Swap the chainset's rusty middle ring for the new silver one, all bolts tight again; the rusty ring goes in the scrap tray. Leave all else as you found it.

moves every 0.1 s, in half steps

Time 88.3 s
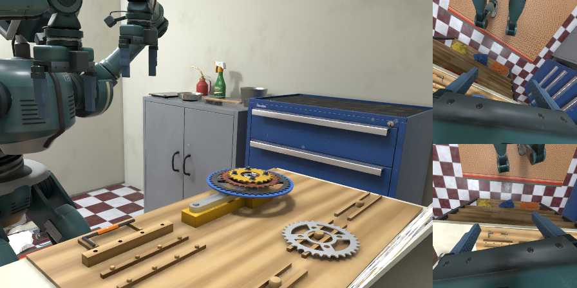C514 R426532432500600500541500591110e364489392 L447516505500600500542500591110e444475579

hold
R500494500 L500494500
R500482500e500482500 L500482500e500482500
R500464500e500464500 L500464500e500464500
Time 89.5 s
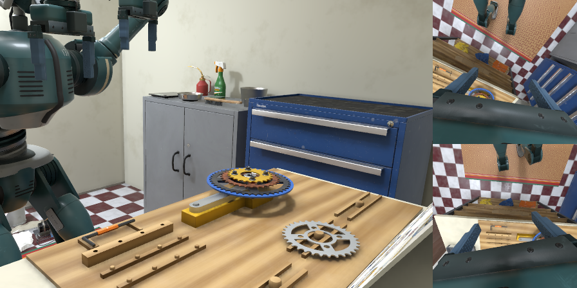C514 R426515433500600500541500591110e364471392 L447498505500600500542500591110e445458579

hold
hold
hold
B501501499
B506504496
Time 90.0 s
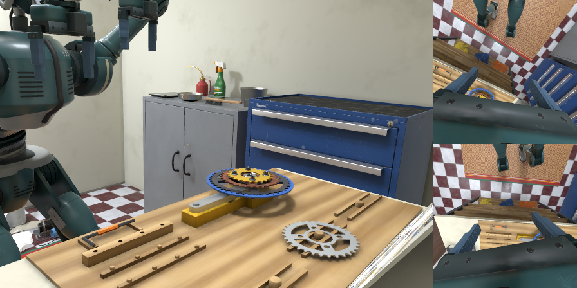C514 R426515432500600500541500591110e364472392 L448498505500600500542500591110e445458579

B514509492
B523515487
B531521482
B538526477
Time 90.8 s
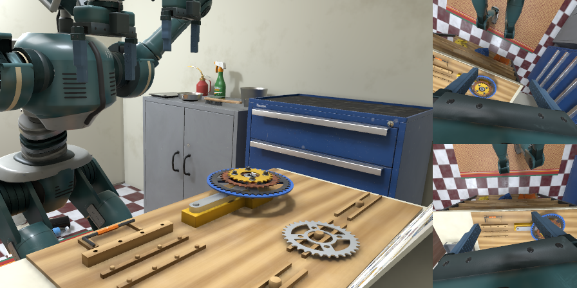C514 R450515429500600500552500585110e383472397 L480498499500600500552500585110e486458573

B555536467
B554535467
B552534469
B548532471
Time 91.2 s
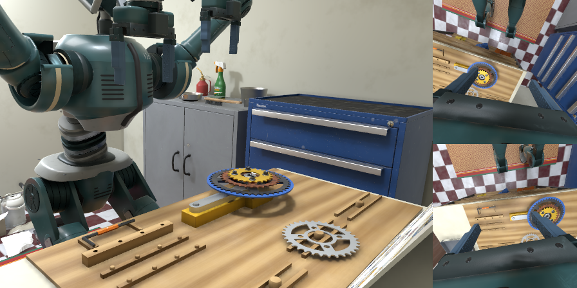C514 R469515425500600500560500580110e399472399 L505498491500600500560500580110e518458564

B543529474
B537524477
B530520482
B522515487
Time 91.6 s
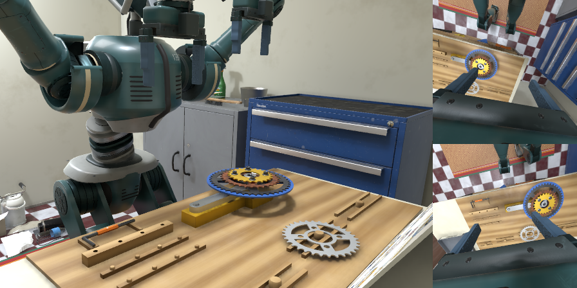C514 R482515420499600500565500576110e411472399 L523498484500600500565500576110e540458556

B514510491
hold
hold
hold
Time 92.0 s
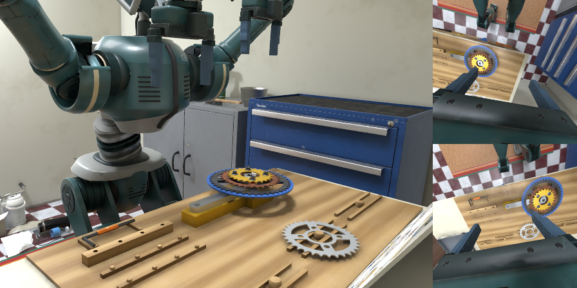C514 R484515419499600500566500575110e413472399 L526498482500600500567500575110e545458554

hold
hold
hold
hold
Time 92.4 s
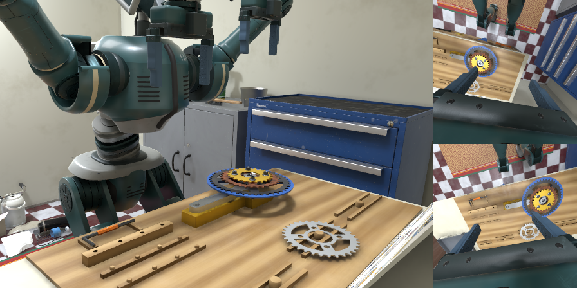C514 R484515419500600500566500575110e413472399 L526498483500600500567500575110e545458554

R480538484500534500460 L500512490488544502460
R458576468500570500460 L502524480476588504460e542546514
R448596458500586500460 L502532474468608502460e548558518
R448594460500586500460 L502530476466608496460e544558520
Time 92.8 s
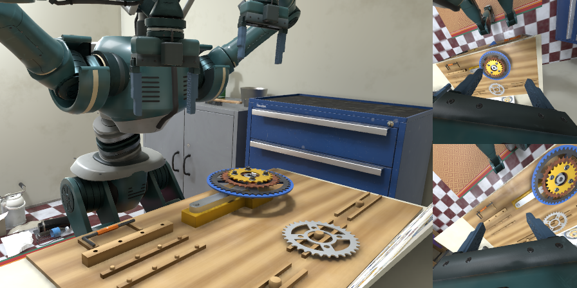C514 R476530413499600500593501536084e405477397 L526503479494599484597509523087e552465556

R450594462500586500460 L502528478464608490460e542560520
R450594460500586498460 L502528476462606484460e538560520
R450594460500586498460e444564491 L502528476458604480460e532560522
R450594462500586500464e446580491 L502526476456602474466e528560524
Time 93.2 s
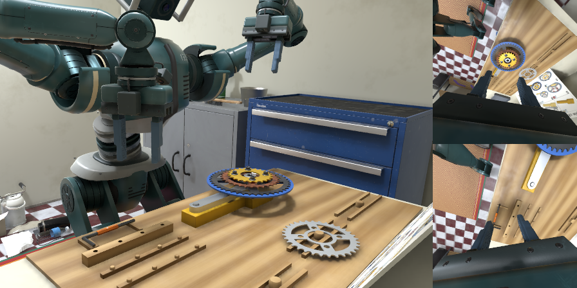C514 R466550404500600500597500475048e393489394 L527509474486592464585493449051e559478561

R454596466500586500500e454578496 L502526476454600468500e524560522
R462592470500580500500e462564500 L502526476454596464500e520558522
R478564482500550500500e480540502 L502526478452594458500e516556524
R492532494498520500500e494520500 L502526480450592454500e512556526
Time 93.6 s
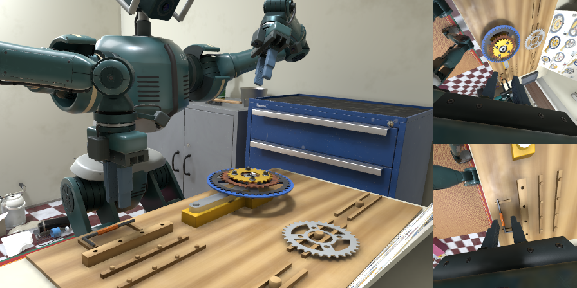C514 R459566399500600500575500434025e385502394 L527514469479582446527452417030e564490566

L502526480446588447500e508556528
L502524480448578448500e506552526
R500500500 L502514486466548466500e502530514
L502504494488518488500
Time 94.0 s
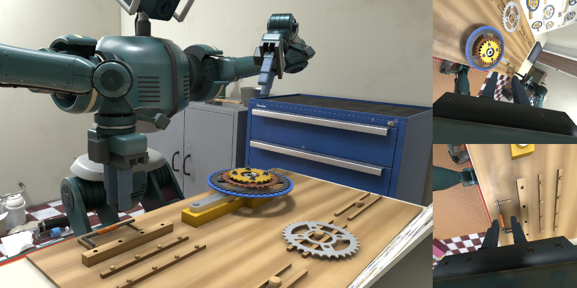C514 R459567399500600499575499434025e385503394 L528518465474571434476430433030e565500570

L500500500498504498500
hold
hold
hold
R490516498
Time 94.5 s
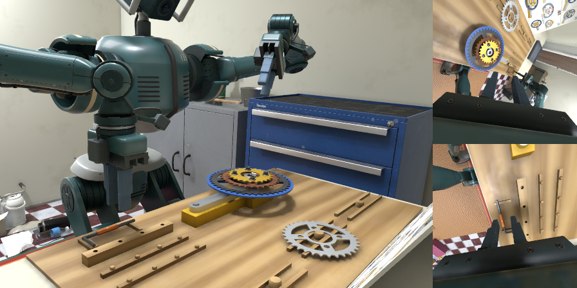C514 R459567399500600499575499434025e385503394 L528518465474571434474429434030e565500571

R482534496
R476544496502502500500
R480544496
R488542498
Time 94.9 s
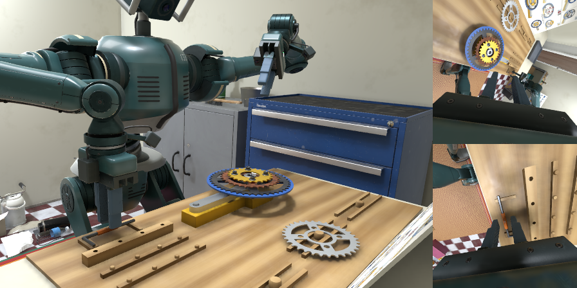C514 R455576399500600500575500433025e381507395 L528518465474571434474429434030e565500571

R496536498e502518498
R498522498e504514498
Re502506500
R500500500
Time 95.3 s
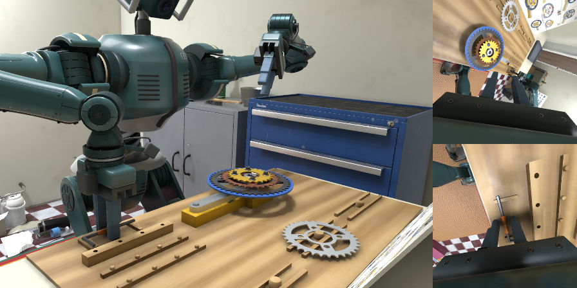C514 R454580398500600500575500433025e381509395 L528518465474571434474429434030e565500571

hold
R500500500500500500474
hold
hold
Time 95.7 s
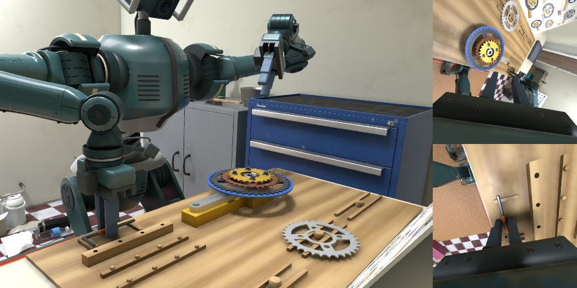C514 R454580398500600500574500433009e381509395 L528518465474571434474429434030e565500571

hold
hold
hold
R500498500
R500488500
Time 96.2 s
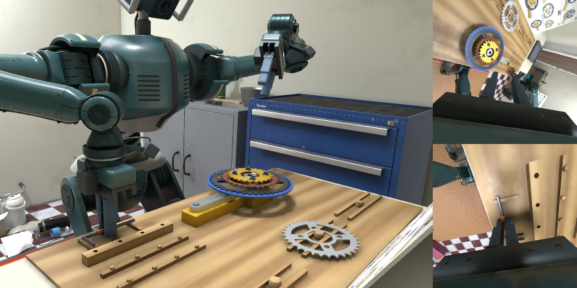C514 R454579398500600500575500433006e381509395 L528518465474571434474429434030e565500571

R500476500
R500470500
R504466504502506500500
R522446518510538498500
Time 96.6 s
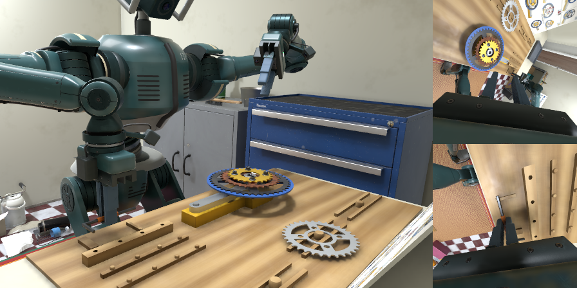C514 R455572399501600501572500430006e380508395 L528518465474571434474429434030e565500571

R544422532520574496500
R554408541528592498500e534462490
R556406545530594502500
R558410545532594506500
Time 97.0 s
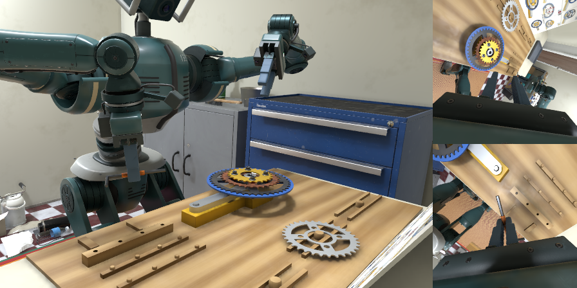C514 R466554408507598518515517403006e386502393 L528518465474571434474429434030e565500570

R562420549534594510500
R575442557536594514500e556458491
R585466565538592518500e568456493
R593482567538590522500e576464493
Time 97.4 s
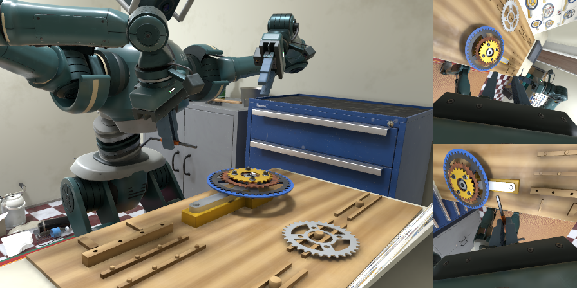C514 R482543420513592536449538422006e398493391 L528518465474571434474429434030e565500570

R595488569540588526500e578472495
R593488569542586530500e580474499
R593488567542584534500e580476505
R593488567544580536500e582480509
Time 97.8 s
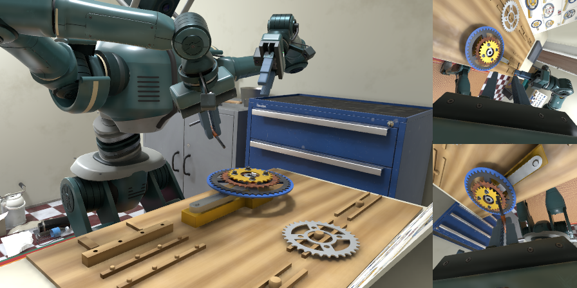C514 R502540434519583552409534479006e416487391 L528519465474571434474429434030e565500570

R593490567546578540500
R593488567548576544500
R587490563544568542500 L498506494
R558494541528544528500 L486528470
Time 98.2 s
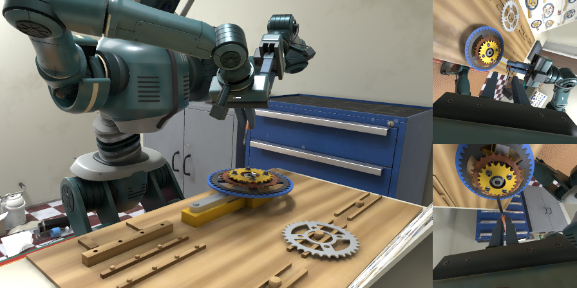C514 R520537448525572565406503533006e433484395 L528519464474571434474429434030e565500570

R522500514512518510500 L476546448
L480538456
L492514482
hold
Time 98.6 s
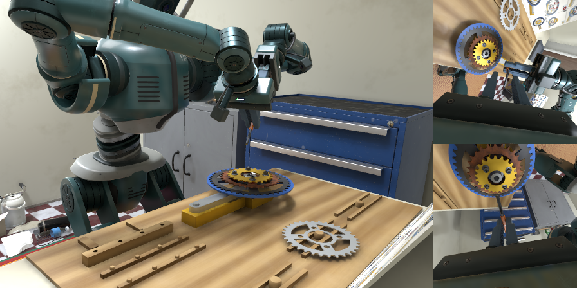C514 R521537449526571566407500537006e435484395 L524525457474571434474429434030e567501562

hold
L500500500
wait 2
L498502490
L494508478
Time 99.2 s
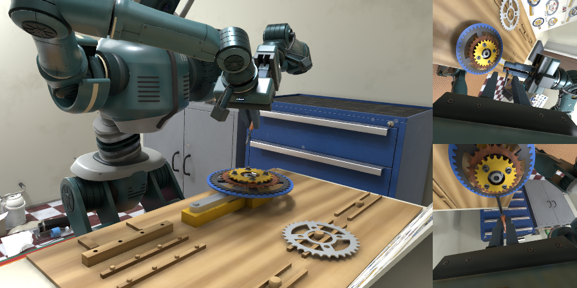C514 R521538449526571565407501537006e435484395 L524525457474571434474429434030e567501561

L490520470
L488528470
L492520480
hold
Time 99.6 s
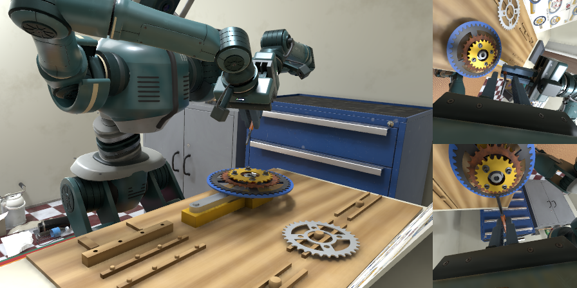C514 R521538449526571565407501537006e435484395 L522530451474571435474430434030e568502555

hold
hold
L500500500500500500470
hold
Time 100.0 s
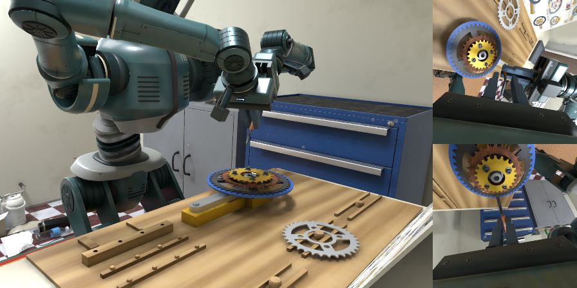C514 R521538449526571565407501537006e435484395 L522530451474571434474429434022e568502555

hold
hold
hold
hold
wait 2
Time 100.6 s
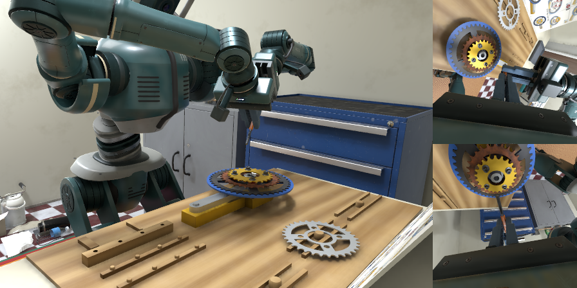C514 R521538449526571565407500537006e435484395 L522530451474571434474429434004e568502555

R500500500500500500512
hold
hold
hold
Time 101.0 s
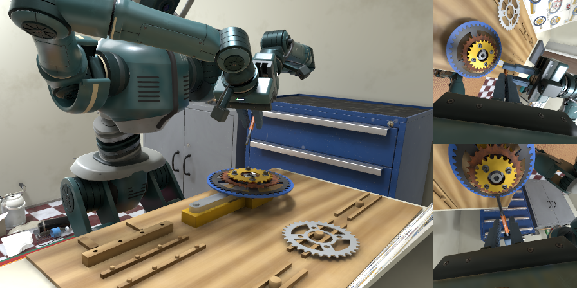C514 R521538449526571566407500537018e435484395 L522530451474571434474429434004e568502555

R496488490
R488468472
R466468452494502506500 L498502502504512488500
R433492439482508514500 L496510504512534464500e496474464
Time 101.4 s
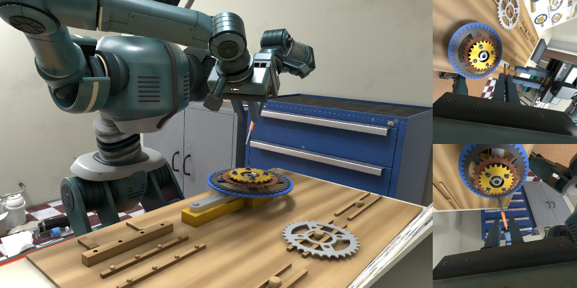C514 R516533442525574563407499538018e431482395 L522530452474574438465433435004e568501554

R411512431474512520500 L494514508519554446500e493462446
R401518427472512524500 L494516510523562442500
R401520427470514524500 L496516512524566448500
R401518427470514522500e420502501 L496516512528568452500
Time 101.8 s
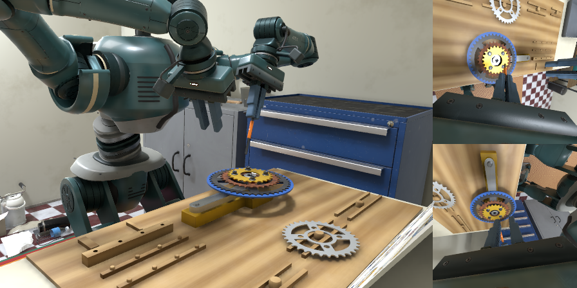C514 R496536426518588544412494548018e414477396 L521534454484591461418466454004e566495542

R401518427470514522500e422524495 L496512512528572458500
R401518425468516522500e424536493 L496512510530572464500
R401518425468516520500e424540497 L496512512532574470500
R401516425468516518500e426548499 L496510512534576474500
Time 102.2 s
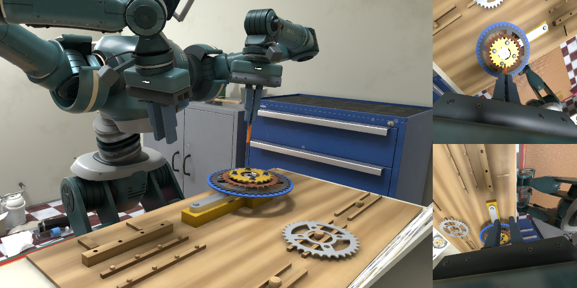C514 R475540411509597522419495559018e397484395 L520536456495599489400495499004e562490528

R401516425466516518500e428548505 L496510508528560482500
R401516425466516518500e432544511 L498510504514530490500
R423512441474512514500 L500508502
R460506470486506508500 L500504500500500500500
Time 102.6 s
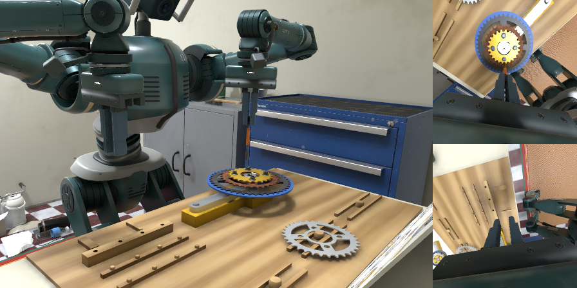C514 R458542398501600501426500567018e383494396 L520538457500600500402500519004e559489521

R490502492
hold
hold
hold
L502504494500502500500
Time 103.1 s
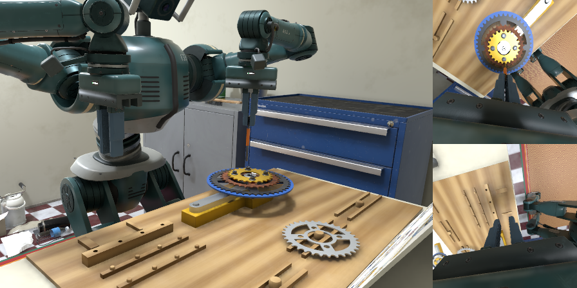C514 R457543397500600500426500567018e383494397 L520538457500600500402500519004e559489521

L504508488
L504510484500502500500
L504510486
L502506492
